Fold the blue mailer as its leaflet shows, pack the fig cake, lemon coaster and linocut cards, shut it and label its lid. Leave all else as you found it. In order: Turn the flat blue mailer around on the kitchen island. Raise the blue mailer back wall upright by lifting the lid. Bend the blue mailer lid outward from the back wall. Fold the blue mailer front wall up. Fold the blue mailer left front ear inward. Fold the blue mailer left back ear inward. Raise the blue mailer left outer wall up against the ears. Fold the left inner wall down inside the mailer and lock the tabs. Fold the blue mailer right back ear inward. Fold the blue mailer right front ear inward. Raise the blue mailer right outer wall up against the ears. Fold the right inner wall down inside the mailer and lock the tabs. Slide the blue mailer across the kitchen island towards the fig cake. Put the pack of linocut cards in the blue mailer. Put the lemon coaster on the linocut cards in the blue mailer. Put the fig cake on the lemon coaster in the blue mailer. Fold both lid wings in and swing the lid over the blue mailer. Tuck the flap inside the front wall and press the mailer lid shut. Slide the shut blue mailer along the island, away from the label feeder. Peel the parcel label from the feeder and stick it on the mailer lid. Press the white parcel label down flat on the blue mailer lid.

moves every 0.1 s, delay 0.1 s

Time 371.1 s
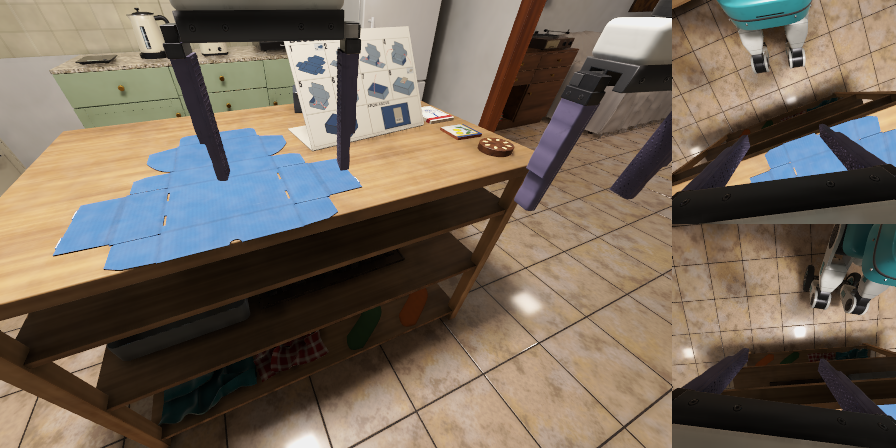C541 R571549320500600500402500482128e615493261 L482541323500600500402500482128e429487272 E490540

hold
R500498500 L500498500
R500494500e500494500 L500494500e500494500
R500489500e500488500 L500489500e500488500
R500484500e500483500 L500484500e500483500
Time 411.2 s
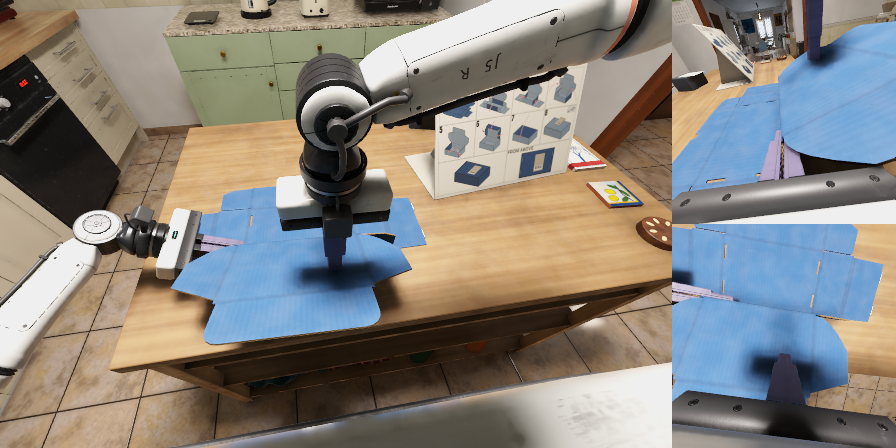C552 R497596312500600500599500513000e570510310 L459621326589543512512501401002e388591244 E491552

R512489549
R517495549501499500500 L501500498
R522503547e510507500 L507500495
R525510544 L514500490
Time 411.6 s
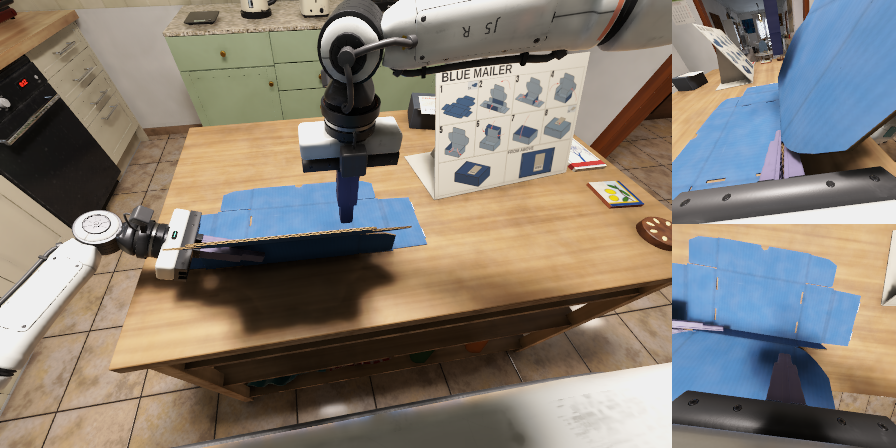C552 R504594333500600500599500514000e574513310 L460620325590543512512501401002e388591243 E491552

R525516541501499500500 L520500485
R526523538 L524501482500499500500
R525530532 L526501481
R523535527 L526501481499500499500
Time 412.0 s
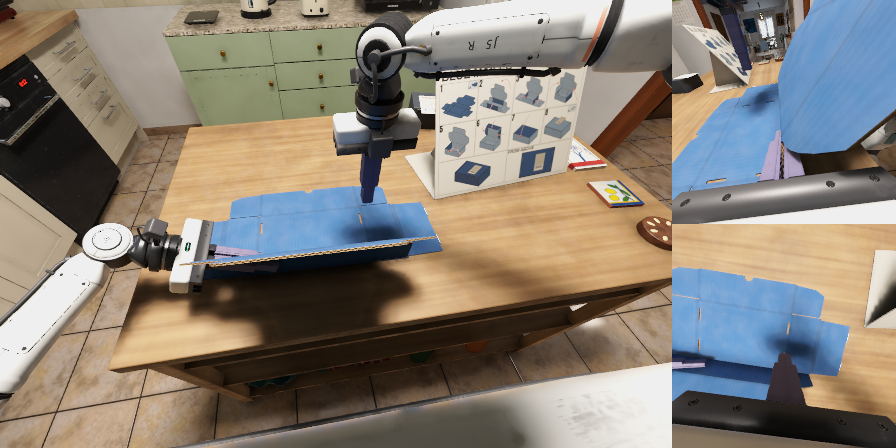C552 R515604350500600500599500515000e578520311 L470620318589543514514502401002e388593237 E491552

R518538520501499500500 L526500481
R512537513 L527500480
R507531507 L526500481499500499500
R503522503 L526500481499500499500
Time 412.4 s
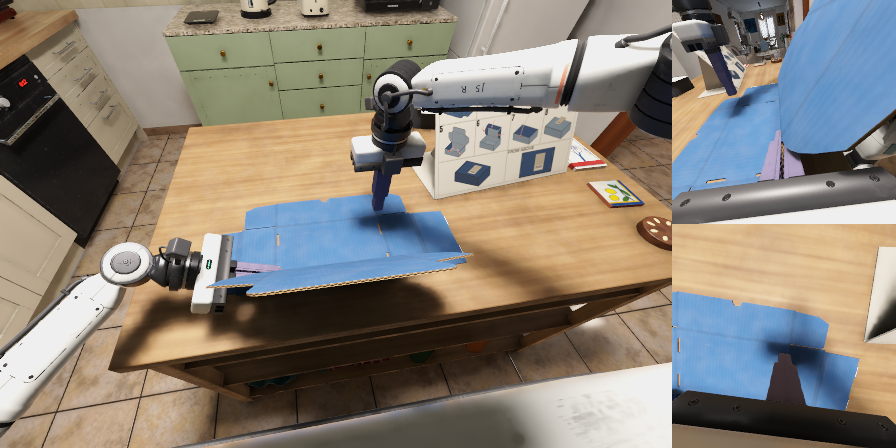C552 R521619356500600500599500516000e578529312 L482620310589543514515501401002e388595233 E491552

R501511501 L524500482
R499503500500500500500 L521500484499500499500
L517500488
L512500492
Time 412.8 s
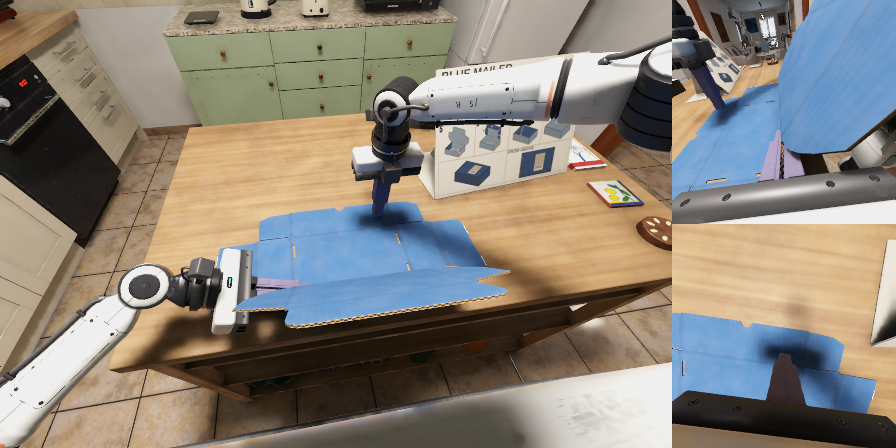C552 R521622356500600500599500516000e578531313 L491621303589543515516501401002e390597230 E491552

R500500500 L506500496
L502500498
hold
hold
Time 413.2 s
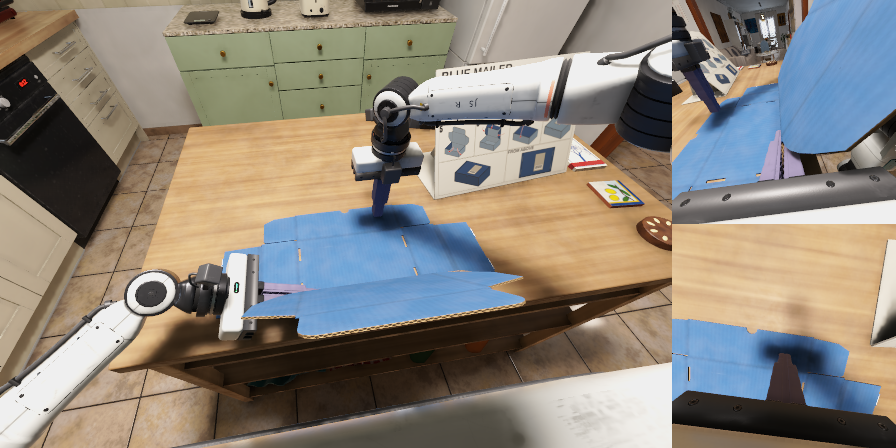C552 R521622356500600500599500516000e578531313 L493620302589543514515501401002e391597230 E491552

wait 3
L500501499
hold
hold
R502511502
R504520504
R503517503 L501501500
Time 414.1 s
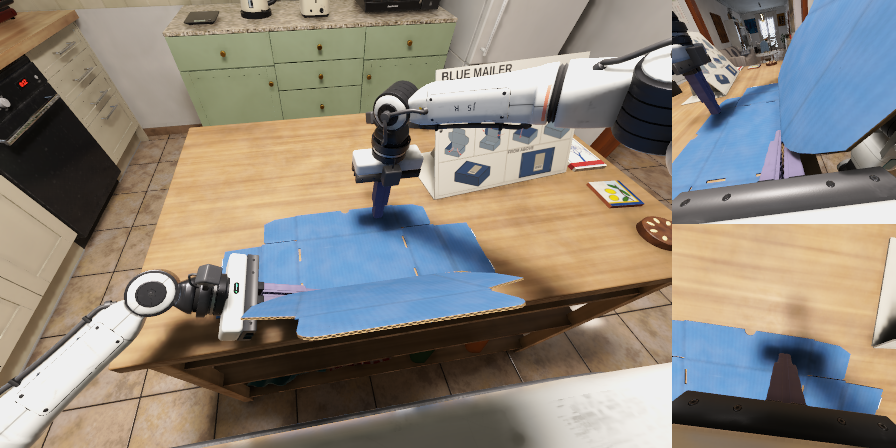C552 R522627357500600500599500516000e577533313 L493620302589543514515501401002e390597230 E491552

R501510502
R500507501
R501506500 L500499500
R501506500 L500490501497500499500
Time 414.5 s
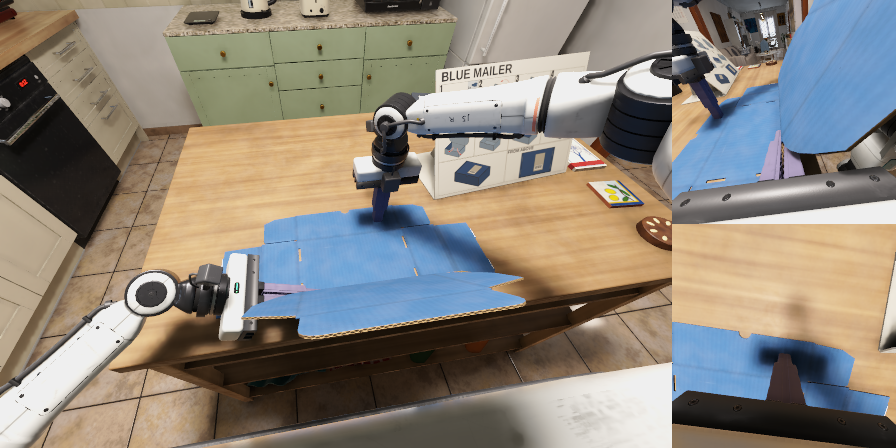C552 R522629358500600500599500516000e577535314 L493621302589543514515501401002e391597230 E491552

L500478504494500499500
L499468508491500498500
L499462513490500498500
L498461518491500498500
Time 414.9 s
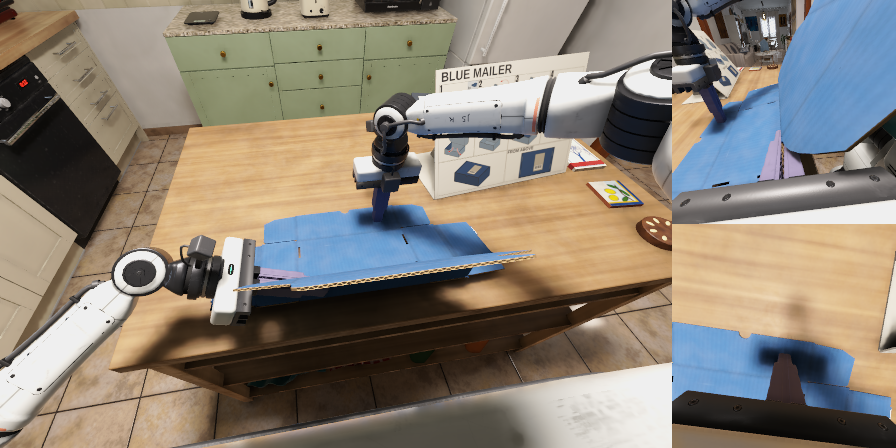C552 R522629358500600500599500516000e577535314 L492608305590543509515489402002e390595239 E491552

L498463522491500498500
L497465526491499498500
L497468530491499498500
L497473530491499498500
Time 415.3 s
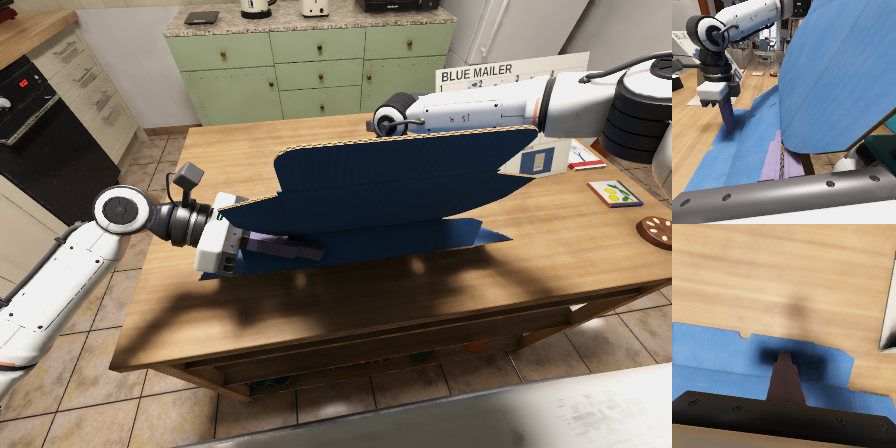C552 R522629358500600500599500516000e577535314 L491593316591542503515474404002e392589254 E491552

R501504500 L497480526493499499500
R501494502 L500494509499499499500
R500482504e500487499 L502508491504499500500
R498468509 L504522477508499501500
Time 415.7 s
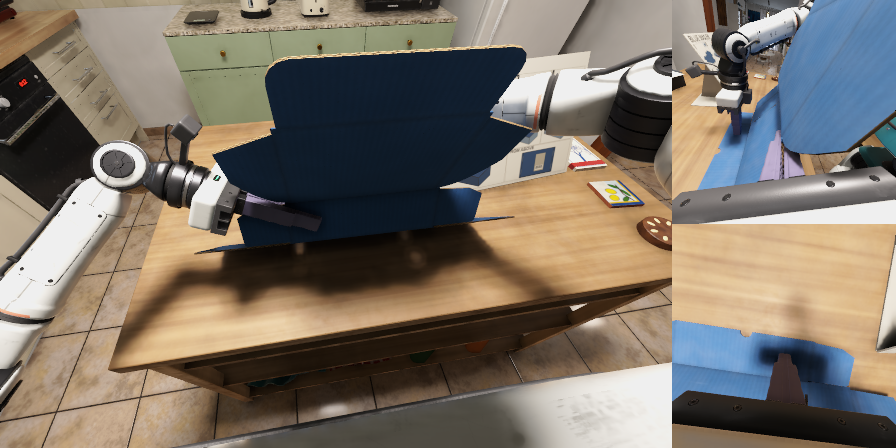C552 R523626358500600500599500515000e577532313 L490589319591541502515471405002e393588257 E491552

R497463517501500500500 L504530469510500501500
R496477527504500500500 L504536469509500501500
R495496533507500501500 L504538474509501501500
R496514525509500501500 L503538480509501501500
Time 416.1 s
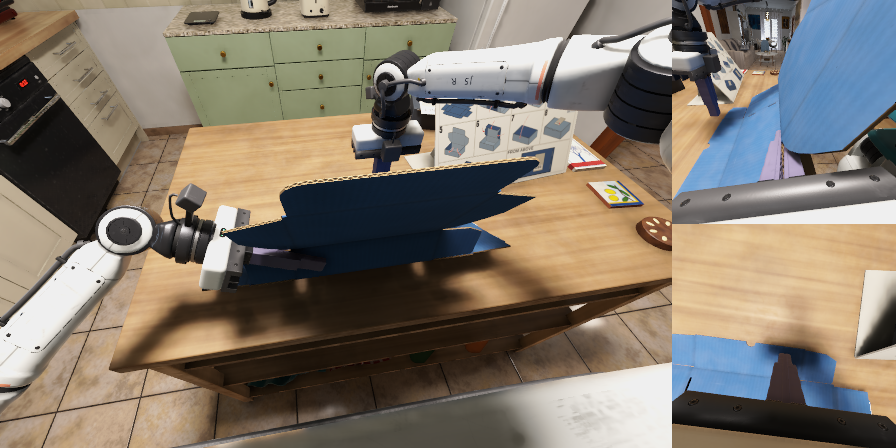C552 R521616369499600505599500515000e573530314 L492604307590543509516487402002e390594241 E491552

R498525511509500501500 L502536485508501501500
R500526502506500501500 L501531490506500501500
R501521499 L501525494505500501500
R501512499 L500519497503500501500
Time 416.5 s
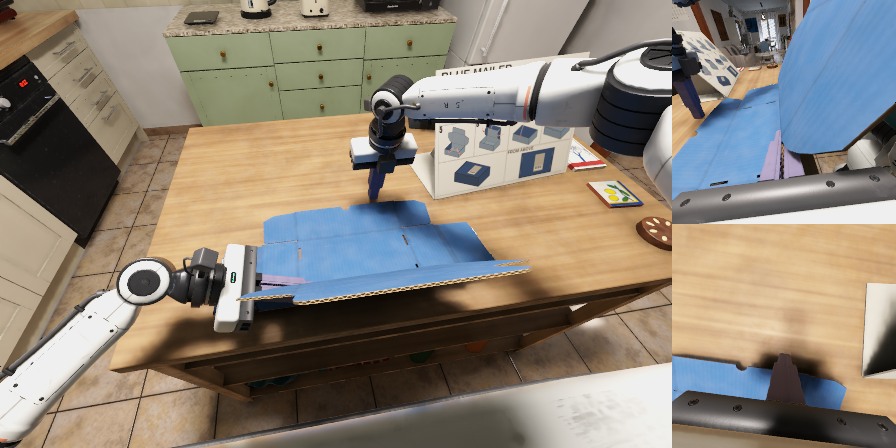C552 R521626372498599514599499515000e573534314 L493618302589543513515499401002e390597232 E491552

L500512498502500500500
R500500500 L500507499
hold
hold
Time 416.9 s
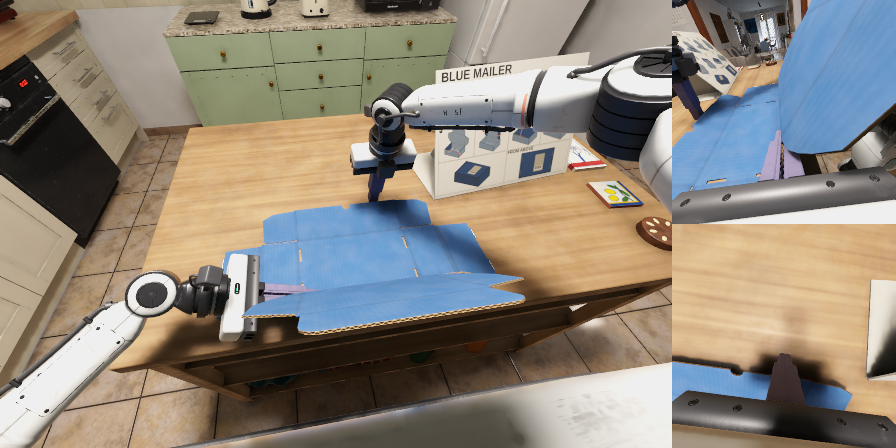C552 R521627372498599514599500515000e573534314 L493621302589543514515502401002e391597230 E491552

hold
R500502498
R500504495
R501503493
R501501493
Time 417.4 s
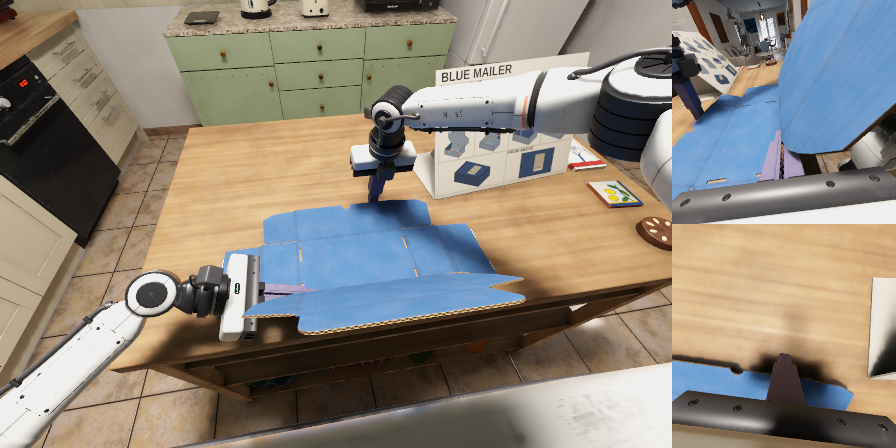C552 R521628370498599514599499516000e574534314 L493621302589543514515502401002e391597230 E491552

R501496494
R500490492499500500500
R501485488497500500500
R501482483496500500500
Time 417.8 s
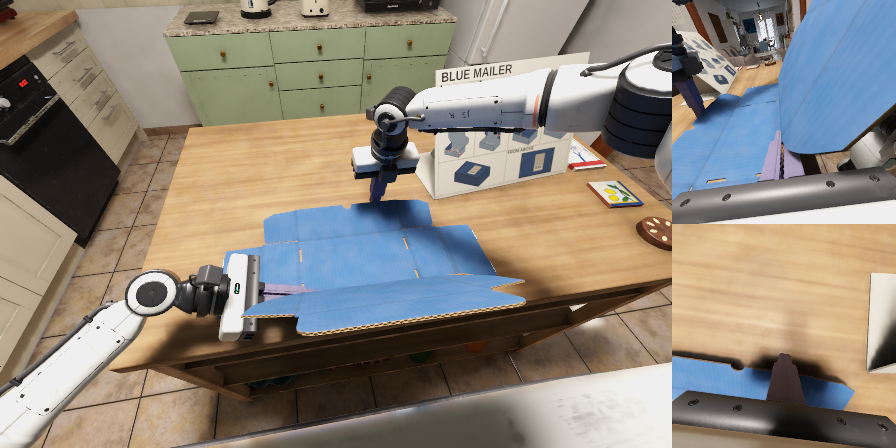C552 R521625367498599514599499515000e577531313 L493621301589543514514501401002e391597230 E491552

R501483481495500499500
R501486480494500499500
R502489479494500499500
R502491476495500499500
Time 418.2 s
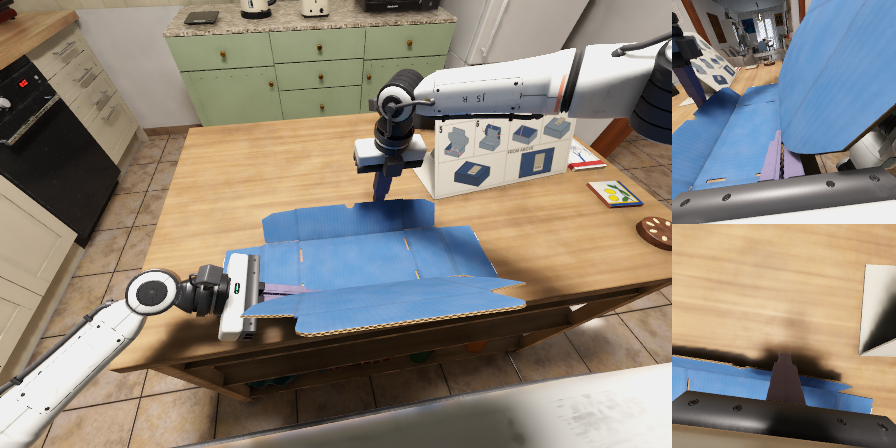C552 R523618360499600508599500515000e580528312 L493621301589543513514501401002e391597231 E491552

R503494472495500500500e509492496
R503497470494500500500e510492495
R504502473
R503505478
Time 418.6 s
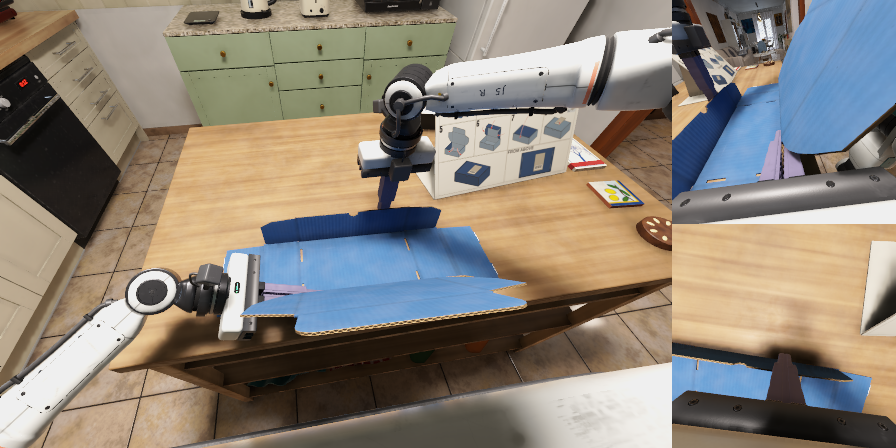C552 R524616349500600501599500515000e585524310 L493620301589543513513501401002e391597231 E491552

R503508481
R503509484
R502509489
R501507493
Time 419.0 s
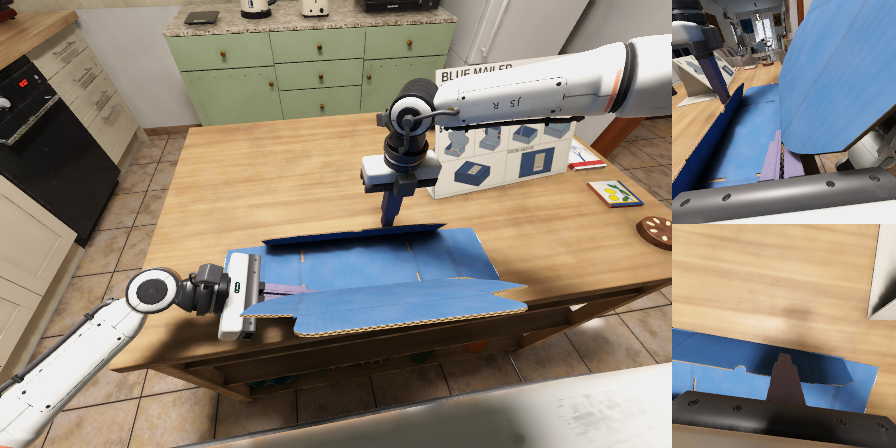C552 R525618342500600501599500515000e588525309 L493620301589543512513501401003e391597231 E491552

R501505495
hold
R500496504
R501487514
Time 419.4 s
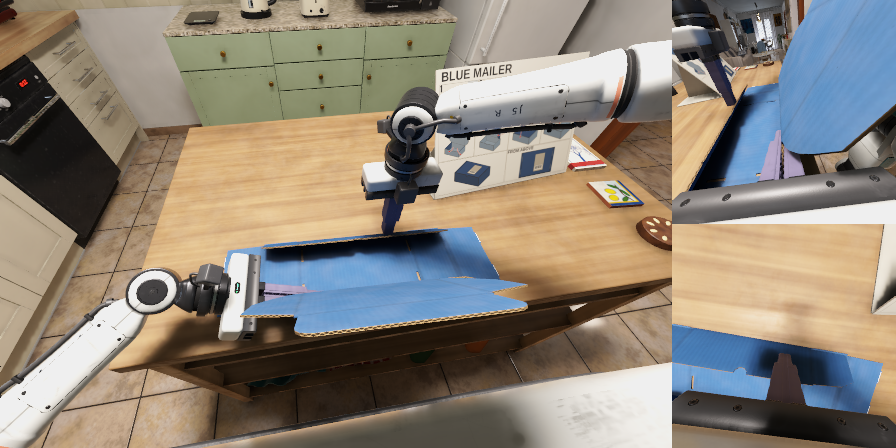C552 R525619341500600501599500515000e588525309 L493620301589543512513501401003e391597231 E491552

R506483526
R512486534
R520494535
R528502531
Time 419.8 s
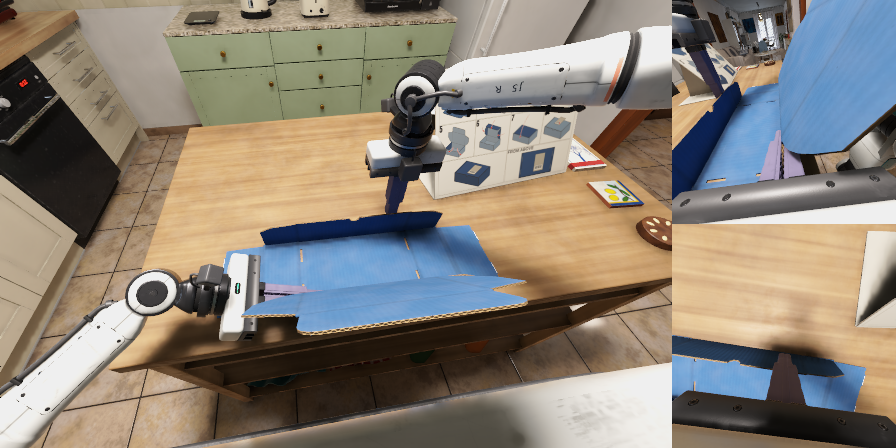C552 R529613353500600500599500515000e587525309 L493620301589543513514501401002e391597230 E491552

R532508524
R531510517
R525509510
R518507505
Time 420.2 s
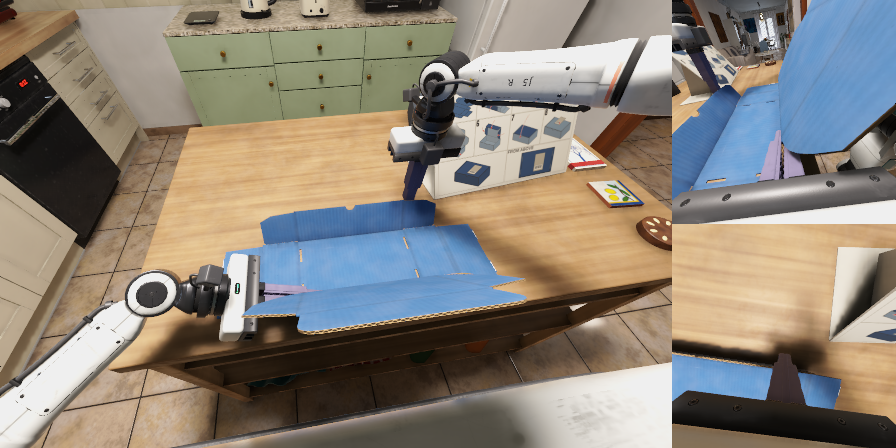C552 R542616362500600500599500515000e591528308 L493620301589543514515501401002e391597230 E491552

R510504503
hold
hold
hold
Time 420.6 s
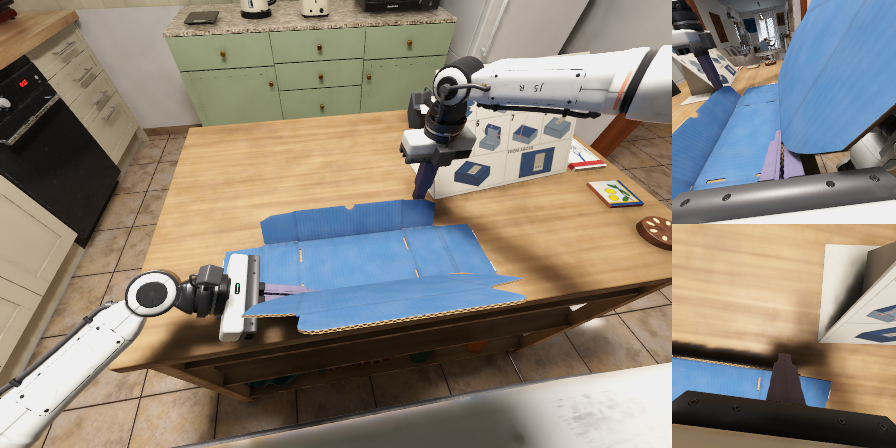C552 R546617363500600500599500515000e592529307 L493620301589543514515501401002e391597230 E491552

hold
hold
R499500501
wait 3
R508502484
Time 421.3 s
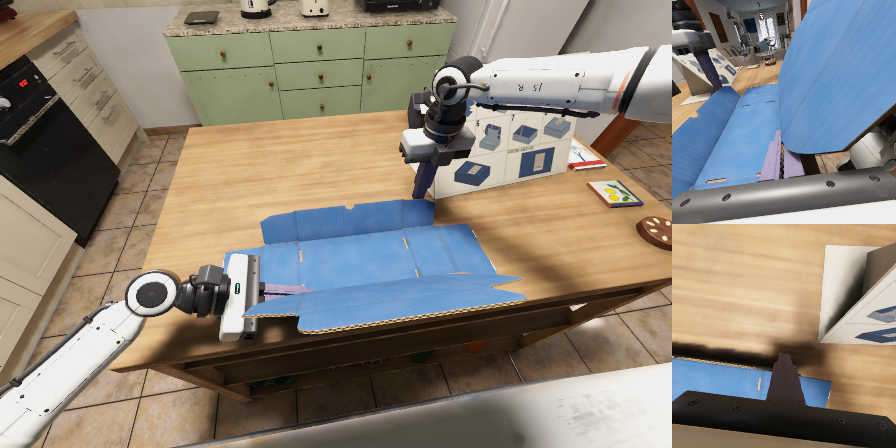C552 R546617363500600500599500515000e592529308 L493620301589543514515501401002e391597230 E491552

R516504468e527492484
R515504466
R508502470
R500501471
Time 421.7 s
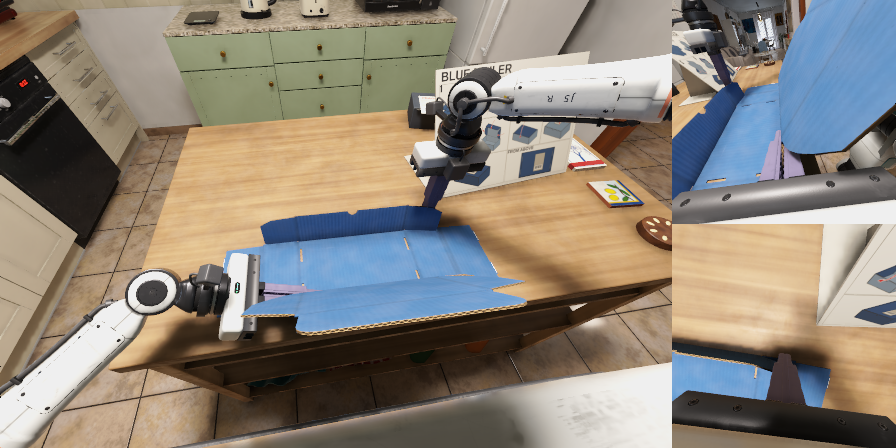C552 R551618351500600501599500515000e603526301 L493620301589543513514501401002e391597231 E491552

R493500470
R484500472
R477500476
R472500483
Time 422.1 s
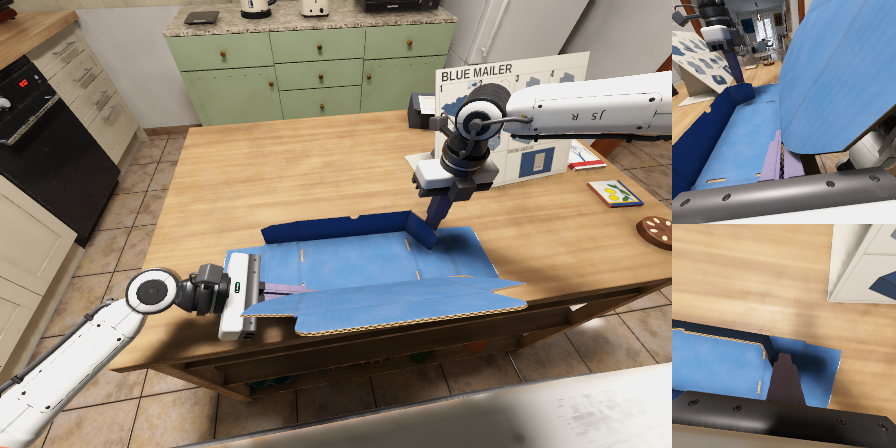C552 R546618339500600501599500515000e604525299 L493620301589543513514501401002e391597231 E491552

R471500490
R472501497
R472501503
R474501509
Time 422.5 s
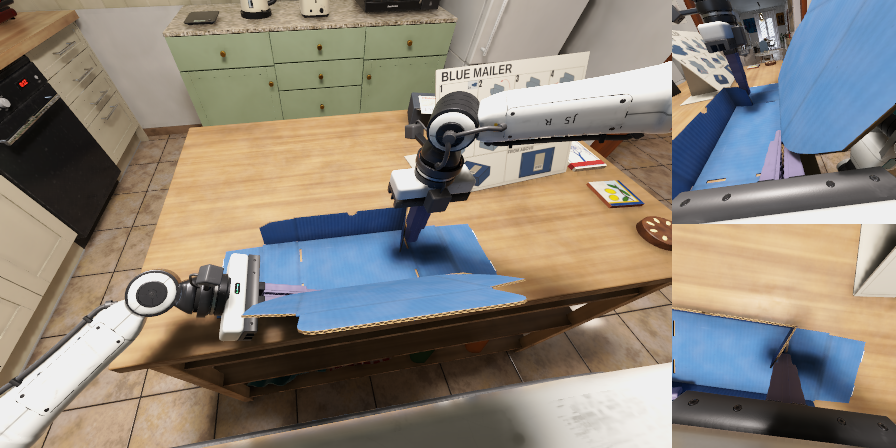C552 R534619335500600501599499515000e596525305 L493620301589543514515501401002e391597230 E491552

R478500513e476498512
R485500513e483498508
R491500511
R494500510
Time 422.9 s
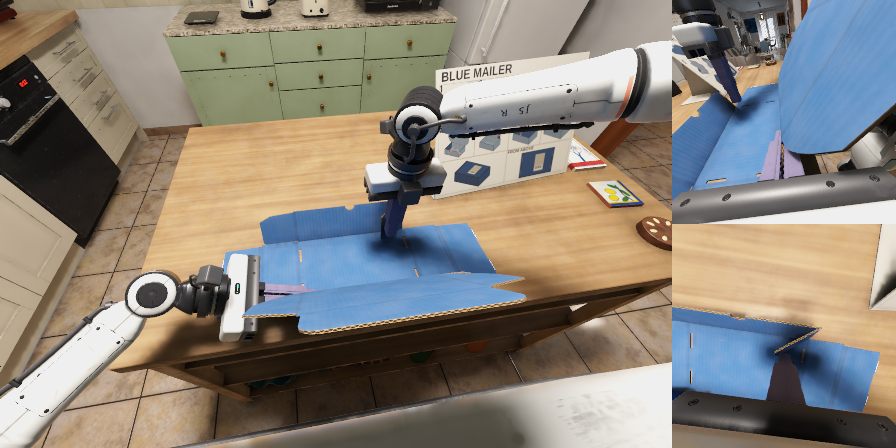C552 R526619340500600500599500515000e588525309 L493621301589543514515501401002e391597230 E491552

R495500506500500500500
R503499486498500500500
R514498466496500500500
R527499463496500499500
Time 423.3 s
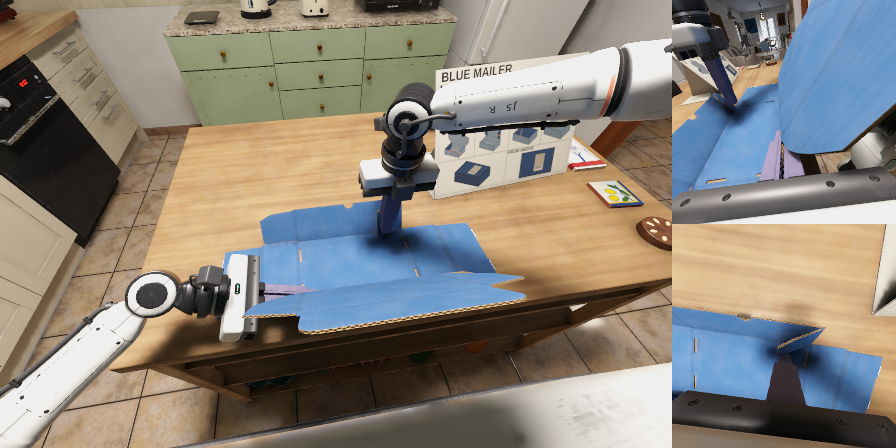C552 R526618337500600498599500515000e591525307 L493621301589543514515501401002e391597230 E491552

R536500469496500499500
R543499477495500499500
R547499482495500499500
R548500485495500499500e532501473
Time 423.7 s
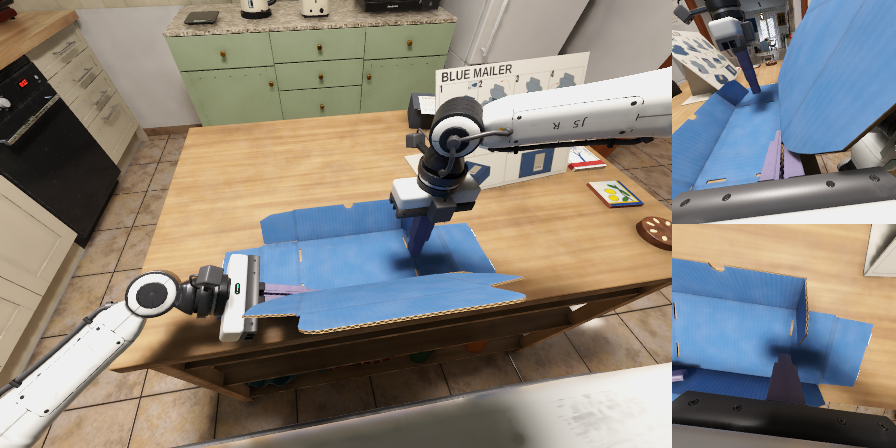C552 R542618325501600492599500515000e607526297 L493621302589543514515501401002e391597230 E491552

R548500487495500499500
R547500487495500499500
R544501483495500499500
R530501474495500499500e521512473
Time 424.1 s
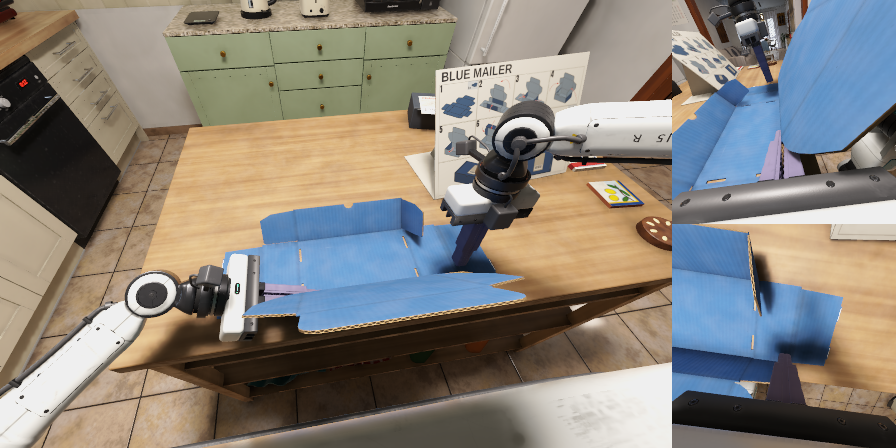C552 R563618318502599485599500515000e620528283 L493621301589543514515501401002e391597230 E491552

R511501466495500498500e513510482
R485501472495500498500e497503505
R466501483495500499500e483496525
R469502497
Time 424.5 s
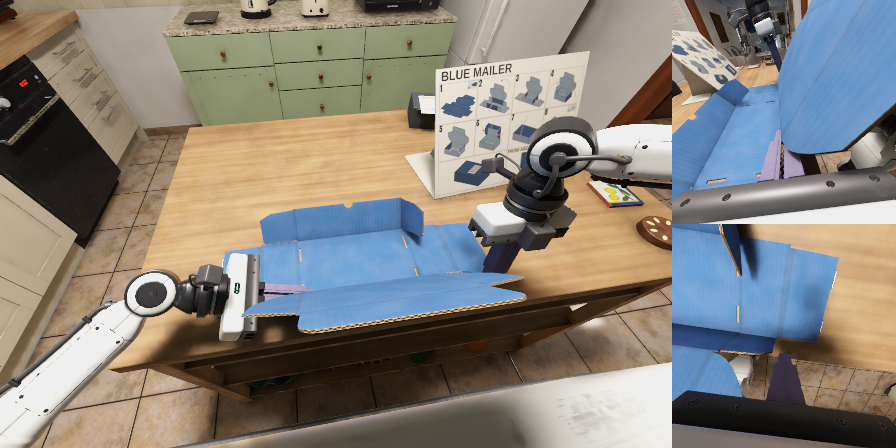C552 R564618306503598478599500515000e620530284 L493620302589543514515502401002e391597230 E491552

R483502508
R492501518
R495501525
R491500529500500500500
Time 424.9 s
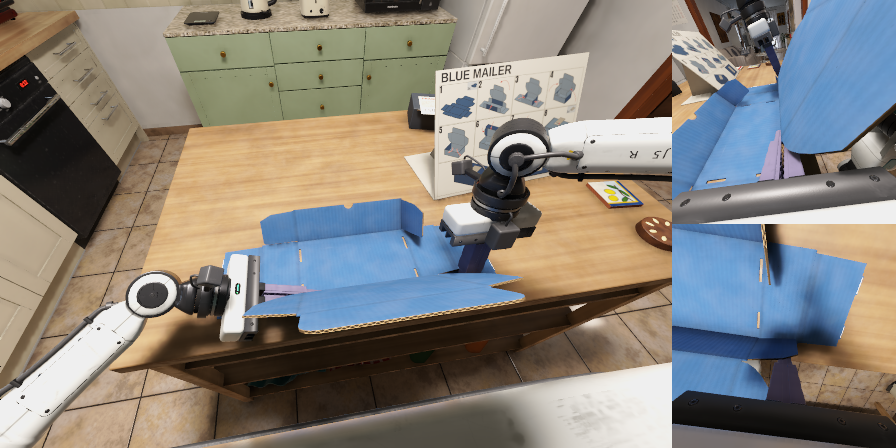C552 R557619311504597476599500515000e614529291 L493621302589543515516501401002e391597230 E491552

R484500528
R476500523
R471500517
R470501510502500500500
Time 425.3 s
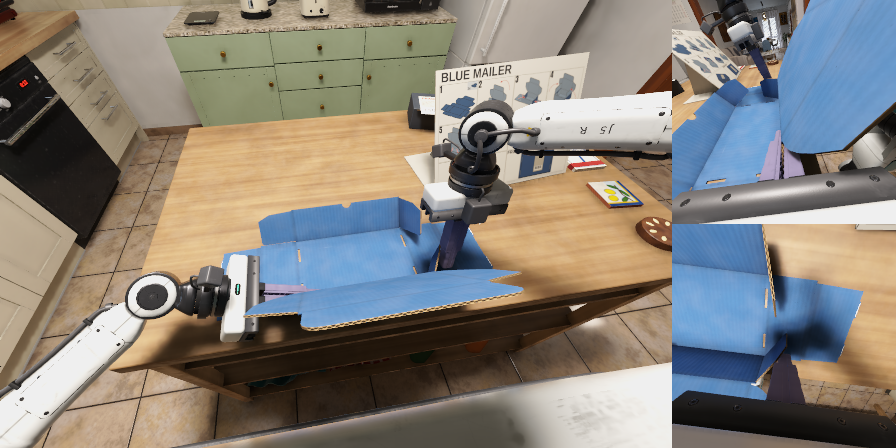C552 R549619321504597476599500515000e604529300 L493621302589543516517501401002e391597230 E491552

R470501502503500501500
R472500495507500501500e489492506
R474500490510500502500
R478500484511500502500
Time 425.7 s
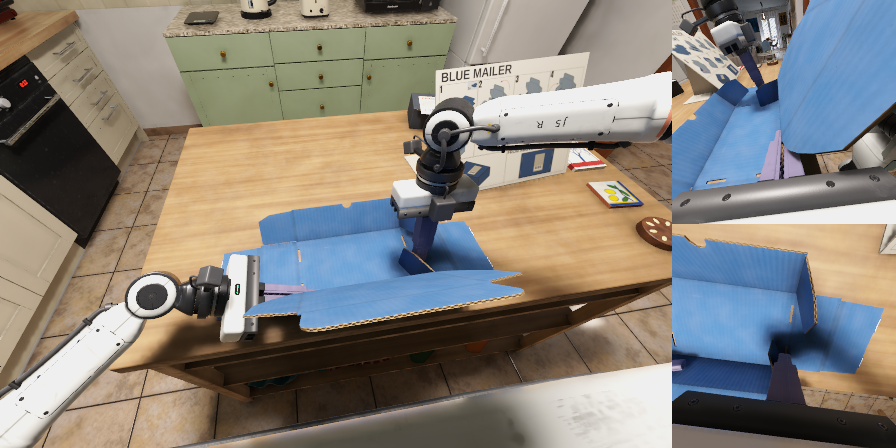C552 R536618321503599484599499515000e598526304 L493620302589543515516501401002e390597230 E491552

R483500482510500502500
R489500484507500502500
R494500487504500501500
R497500489503500501500
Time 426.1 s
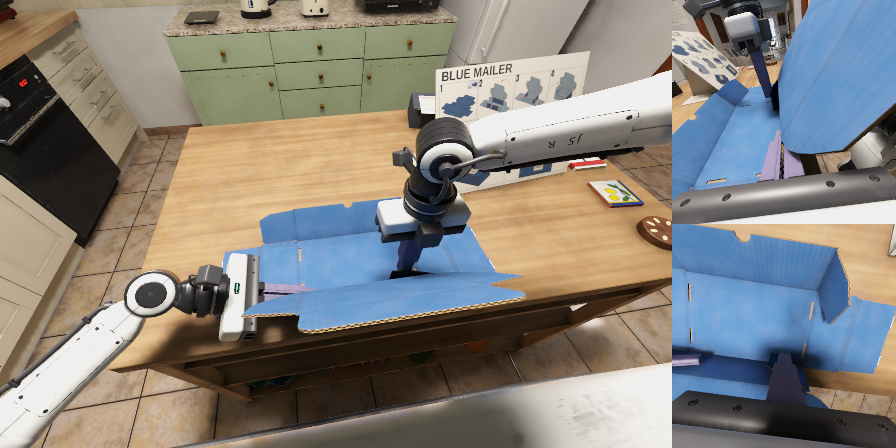C552 R529618314501600497599500515000e598525303 L493620302589543515515502401002e391597230 E491552

R497500490503500501500
R498501494
hold
hold
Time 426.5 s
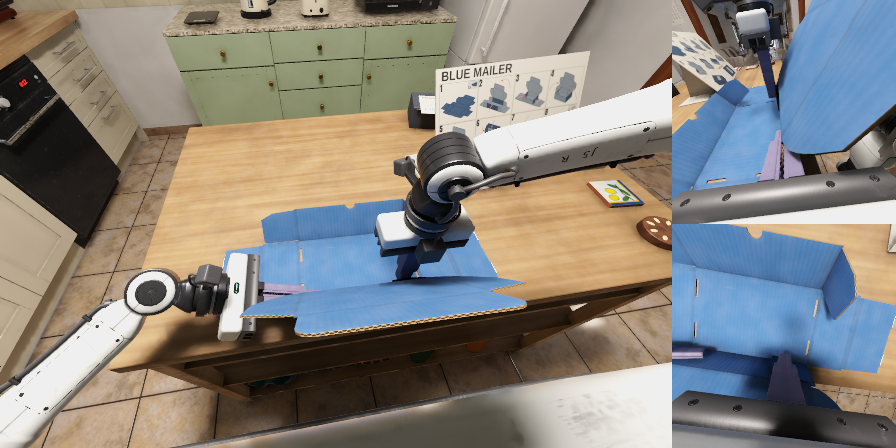C552 R529618311500600501599500515000e598524303 L493620301589543513514502401002e390597231 E491552

R509500505
R520499512499500500500
R531498518
R538497520500497500500
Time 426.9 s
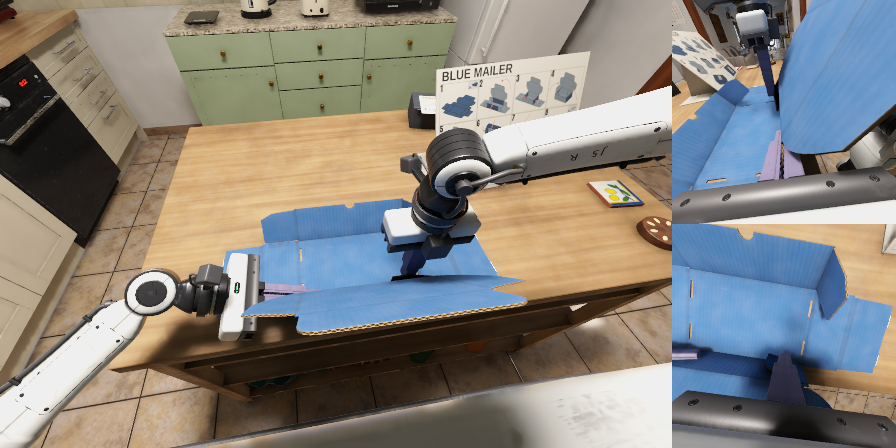C552 R534618315500600501599500515000e605525299 L493620301589543514515502401002e391597230 E491552

R541497521500481500500e527501476
R541497521500464499540e521500479
R539498522500456499540
R537499523500454499540
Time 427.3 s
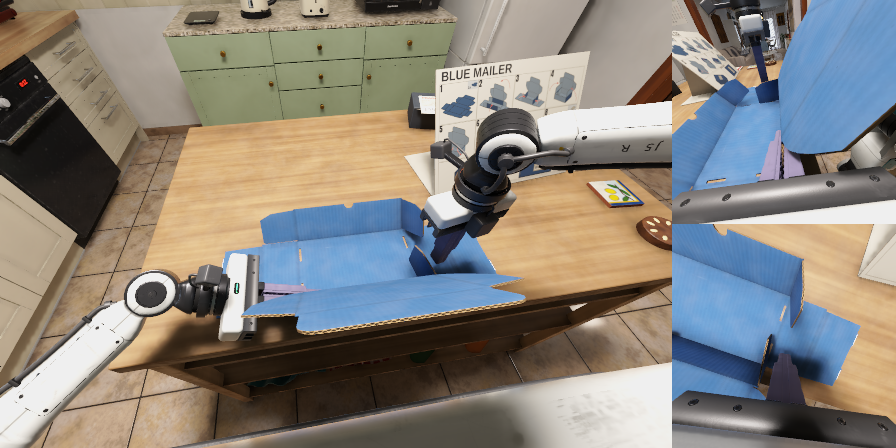C552 R552617324500600501587500549000e616527288 L493621301589543514515502401002e391597230 E491552

R536500526500452499540
R536501528500451500540
R534504530500450500540e502503498
R532508531500450499540e498501503
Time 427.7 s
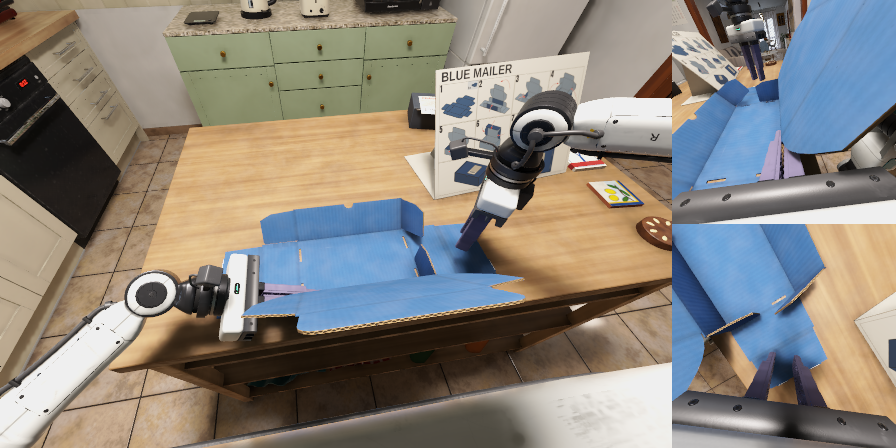C552 R568617336499600500532500595050e620529285 L493621302589543514515502401002e391597230 E491552

R527513528500454499529e495504507
R522516524500459499500e495506507
R515517517501467500500e496506506
R508516509501476500500
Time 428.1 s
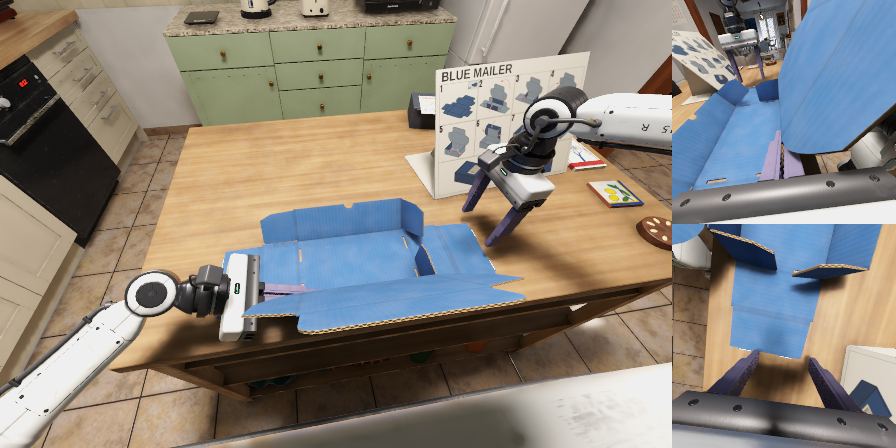C552 R579623347500600500467500595089e617531288 L493621301589543514515502401002e391597230 E491552

R504510503501487499500
R501504501
R500501500500500500500
hold
